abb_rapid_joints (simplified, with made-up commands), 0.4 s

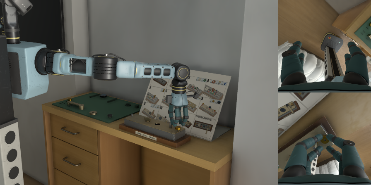R joints 77 106 -86 64 -83 84 -86, 231 -731 91, 0 0 -100, -72 -69 0, 8, tips 18 -12 131, 19 12 131, -19 13 131, -19 -13 131. L joints 132 86 -99 134 -64 111 -15, 299 300 257, 0 0 -100, 39 -92 0, 112, tips 19 66 131, 19 -66 131, -19 -66 131, -19 66 131. Torso joints 652. Base. Camera -1067 -1218 613, 85 44 -27, 46 -89 0
T_ROB_R: MoveAbsJ [76.5,106.0,-85.8,64.4,-83.1,83.7,-85.5], v10, fine, tool0;
T_ROB_R: g_MoveTo 8.4;
T_ROB_R: Set_thumb [18.4,-12.5,130.8];
T_ROB_R: Set_index [18.6,12.2,130.8];
T_ROB_R: Set_middle [-18.6,12.6,130.9];
T_ROB_R: Set_ring [-18.6,-12.6,131.0];
T_ROB_L: MoveAbsJ [132.2,86.1,-99.1,134.1,-64.0,111.0,-14.5], v10, fine, tool0;
T_ROB_L: g_MoveTo 111.7;
T_ROB_L: Set_thumb [18.6,66.1,131.0];
T_ROB_L: Set_index [18.6,-66.1,131.0];
T_ROB_L: Set_middle [-18.6,-66.1,131.0];
T_ROB_L: Set_ring [-18.6,66.1,131.0];
Set_torso [652.1];
Set_base [0.0,0.0,0.0];

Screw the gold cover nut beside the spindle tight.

T_ROB_R: MoveAbsJ [77.4,105.8,-87.3,64.2,-82.8,82.8,-150.8], v20, fine, tool0;
T_ROB_R: g_MoveTo 0.7;
T_ROB_R: Set_thumb [18.4,-8.5,130.8];
T_ROB_R: Set_index [18.6,8.2,130.9];
T_ROB_R: Set_middle [-18.6,7.6,130.9];
T_ROB_R: Set_ring [-18.6,-7.6,131.0];
T_ROB_L: MoveAbsJ [132.1,86.1,-99.1,134.1,-64.1,111.0,-14.5], v10, fine, tool0;
Set_base [0.0,-0.1,0.0];
